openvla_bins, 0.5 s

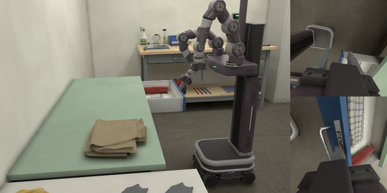R 301 -65 2219, -53 82 23, -84 -48 -24, 0. L 364 -117 1771, 4 94 33, -100 6 -6, 60. Base. Camera 759, -2 -95 -32

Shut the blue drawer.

101 130 127 126 125 140 0 128 128 128 128 128 128 164 128 128 128
